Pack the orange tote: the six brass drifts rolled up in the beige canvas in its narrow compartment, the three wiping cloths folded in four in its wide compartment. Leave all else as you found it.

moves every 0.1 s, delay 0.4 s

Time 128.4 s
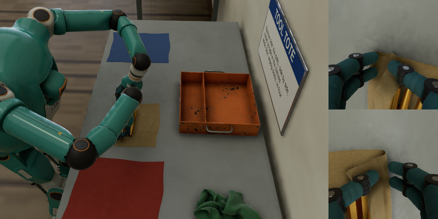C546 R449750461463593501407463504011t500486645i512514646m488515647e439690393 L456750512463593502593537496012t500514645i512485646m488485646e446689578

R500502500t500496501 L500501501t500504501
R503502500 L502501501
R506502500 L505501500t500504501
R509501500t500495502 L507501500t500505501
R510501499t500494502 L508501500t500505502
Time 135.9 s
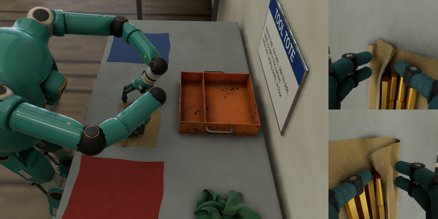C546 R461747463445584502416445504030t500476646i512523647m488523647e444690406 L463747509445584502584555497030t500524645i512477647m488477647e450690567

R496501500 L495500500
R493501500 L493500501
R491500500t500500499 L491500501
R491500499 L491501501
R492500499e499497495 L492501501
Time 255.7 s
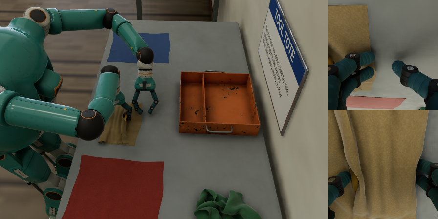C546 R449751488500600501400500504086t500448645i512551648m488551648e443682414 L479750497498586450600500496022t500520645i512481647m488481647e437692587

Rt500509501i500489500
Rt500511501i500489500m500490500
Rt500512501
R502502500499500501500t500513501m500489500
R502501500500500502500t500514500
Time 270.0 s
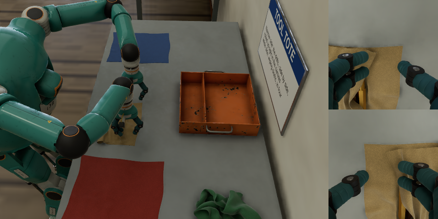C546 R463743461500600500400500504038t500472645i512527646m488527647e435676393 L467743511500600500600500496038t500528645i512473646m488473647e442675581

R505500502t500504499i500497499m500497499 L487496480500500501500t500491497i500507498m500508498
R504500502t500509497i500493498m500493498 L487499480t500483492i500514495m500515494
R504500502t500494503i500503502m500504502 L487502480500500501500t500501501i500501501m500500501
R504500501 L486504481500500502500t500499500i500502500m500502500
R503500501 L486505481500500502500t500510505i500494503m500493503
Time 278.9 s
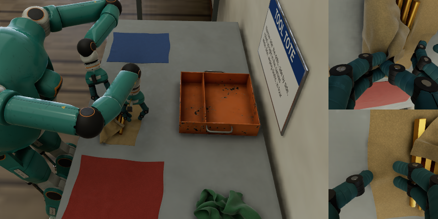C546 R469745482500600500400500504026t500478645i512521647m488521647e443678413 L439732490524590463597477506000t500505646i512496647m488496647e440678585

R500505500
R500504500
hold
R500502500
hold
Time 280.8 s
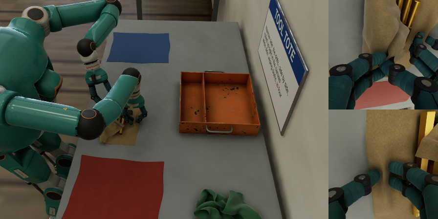C546 R469751484500600501400500504010t500487645i512515647m488514647e443682414 L439732490524590463597477506000t500505646i512496647m488496647e440678585

Rt500504500i500495500
Rt500504500i500495500
Rt500504498i500496498m500496499
Rt500516491i500486493m500486494
Rt500526483i500478488m500478490
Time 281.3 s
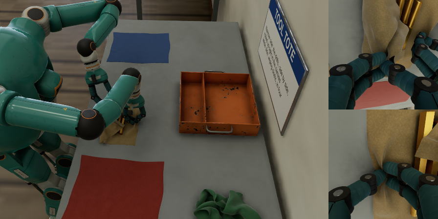C546 R469751484500600501400500504000t500495645i512508647m488510647e443682414 L439732490524590463597476506000t500505646i512496647m488496647e440678585

Rt500528480i500475486m500476487
Ri500476487
Rm500477488
R501502499
hold
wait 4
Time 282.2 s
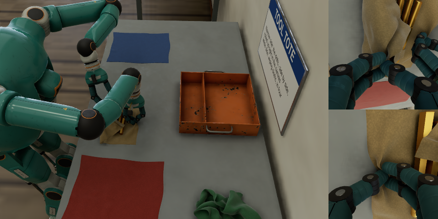C546 R469751483500600501400500504000t500498644i512506646m488508646e443682414 L439732490524590463597476506000t500505646i512496647m488496647e440678585

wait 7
R501500499 L503502500499500500500
R501499499 L505503500499501501500
R501497499501500502500 L506503500498501502500
R501496499503500504500 L507503500498501502500
R500497499504500505500 L507503500498501502500
R500497499505499506500 L507503500497501502500
R500497499505499506500 L506504500497501502500
R500496499505500506500t500527481 L506504500498501502500
R500496500504500506500 L506504500498501502500
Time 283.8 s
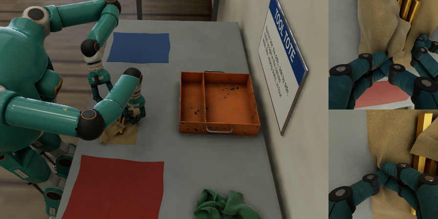C546 R469750483498600502400498504000t500498644i512506646m488508646e442682413 L441733490522589461597478505000t500505646i512496647m488496647e439679587

R500497499504499506500 L506504500498501502500e498499504
R499498500505499506500 L506505500498500502500
R500498499505499506500 L506504500498501502500
R500497499505499506500 L505504500498501502500
R500497500504499505500e499500499 L505505500499501502500
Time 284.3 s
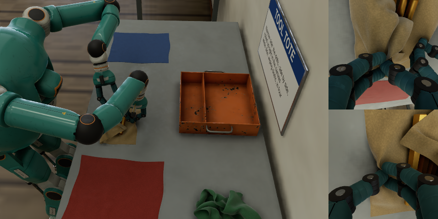C546 R468748483486598511401486503000t500498644i512506646m488508646e442684411 L445735490517588456598483504000t500505646i512496647m488496647e437681590

R499499499504499505500 L505506500499501502500
R499498499505499506500 L505506500499501502500
R499499499505499506500 L504506500498501502500
R500498499505499506500 L505505500498501502500
R499498500504498506500 L505506500499501502500
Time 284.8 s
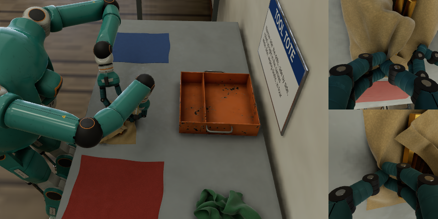C546 R468747483476595519403475499000t500498644i512506646m488507646e441686410 L447738490513587453599486503000t500505646i512496647m488496647e436681591

R499498500504498506500 L505506499499501502500
R499498500504499505500 L504505500499501502500
R500498499504499504500 L503503500
L501502500
R500499500501500501500 L500501500
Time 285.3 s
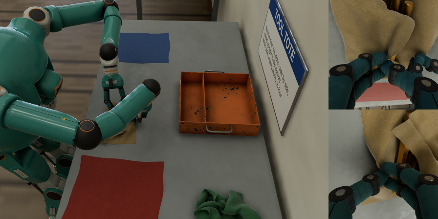C546 R467745483465590526406465494000t500498644i512506646m488507646e441688410 L450741490509587451600490501000t500505646i512496647m488496647e436683592

R500500500
hold
hold
hold
hold
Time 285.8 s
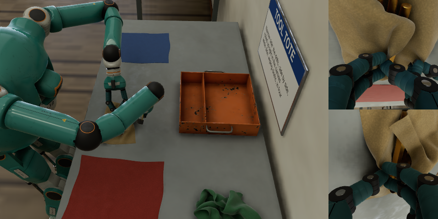C546 R467745483459586530409460490000t500498644i512506646m488507646e440690410 L451742490507586450600492501000t500505646i512496647m488496647e436684592

hold
R499496500
R498493500
R497491500 L500499500
R496490501
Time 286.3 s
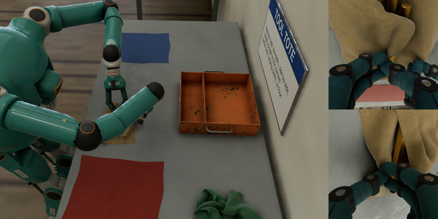C546 R467745482459586530409460491000t500498644i512506646m488507646e440690410 L451742490507586450600492501000t500505646i512496647m488496647e436684592

R497489501 L500499499
R497490500
R497490500 L500499499
R497490500
R496490500 L499499500
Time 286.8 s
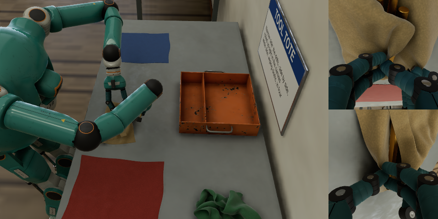C546 R465741483459586530409460491000t500498644i512506646m488507646e440688409 L451742490507586450600492501000t500505646i512496647m488496647e435684592

R496490500e501492497 L499499500
R496489501
R496489501 L500499500
R497490500
R496490500 L500499500
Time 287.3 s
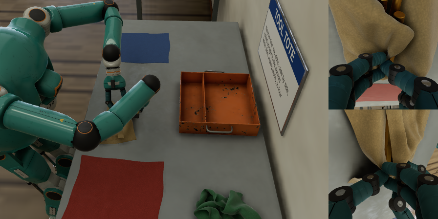C546 R463736483459586530409460491000t500498644i512506646m488507646e440686407 L451741489507586450600492501000t500505646i512496647m488496647e436684592

R495490500
R496490500 L500499499
R496490500
R496490500
R496490500
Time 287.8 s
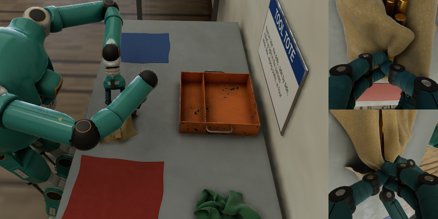C546 R461731483459586530409460491000t500498644i512506646m488507646e440683406 L451741489507586450600492501000t500505646i512496647m488496647e436684592

R497491500 L500499500
R498494500 Lt500470480i500524486m500523487
Lt500475485i500520489m500518490
hold
Lm500519490
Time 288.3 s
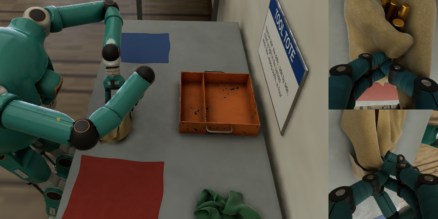C546 R459727483459586530409460491000t500498644i512506646m488507646e440681404 L451741489507586450600492501000t500505646i512496647m488496647e436684592

Lt500474484i500521488
Lt500473483i500522488m500520489
hold
Lm500521489
Lt500472482i500523487m500521488
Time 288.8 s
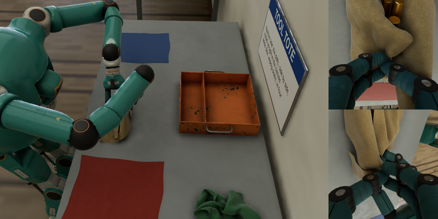C546 R458726483459586530409460491000t500498644i512506646m488507646e440681404 L451741489507586450600492501000t500505646i512495647m488496647e436684592

Lm500522488
Lt500471481
Li500524486m500522487
Lt500470480m500523487
Li500525486
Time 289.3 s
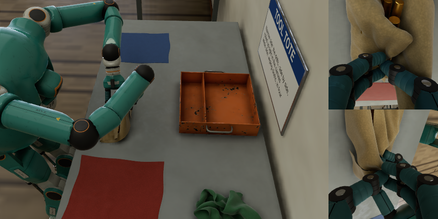C546 R458726483459586530409460491000t500498644i512506646m488507645e440681404 L451741489507586450600492501000t500505646i512495647m488496647e436684592

Lt500469479i500525485m500524486
Li500526485
Lt500468478
R499496501 L499500500
R498494501 L499499499
R497493501 L498498499
R497493501 L498497499
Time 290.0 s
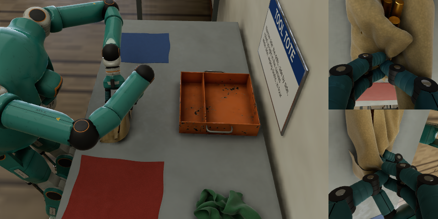C546 R458726483459586530409460491000t500498644i512506646m488507645e440681404 L451741489507586450600492501000t500504646i512495647m488496647e436684592

R498492501 L498498499
R498492501 L499498498
R497493501 L499498498
R497493501 L499498499
R497493501 L499498499
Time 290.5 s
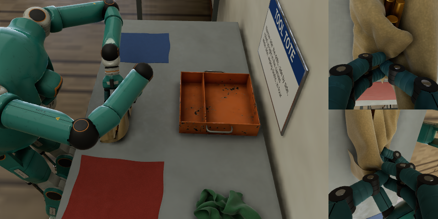C546 R457724484459586530409460490000t500498644i512506646m488507645e440680404 L450740489507586450600492501000t500504646i512495647m488496647e436683592

R498494501 L499498499
R499495500
hold
hold
hold
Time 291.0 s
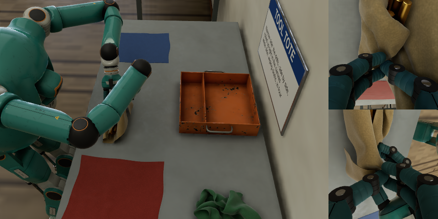C546 R456720484459586530409460491000t500498644i512506646m488507645e440679404 L449739488507586450600492501000t500504646i512495647m488496647e436683591

hold
hold
hold
hold
hold
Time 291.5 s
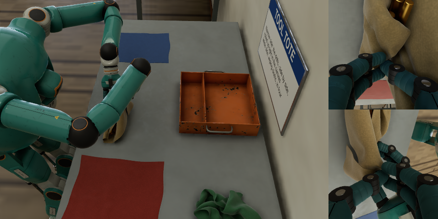C546 R455719484459586530409460491000t500498644i512506646m488507645e440678404 L449739488507586450600492501000t500504646i512495647m488496647e437683591

hold
hold
hold
hold
hold
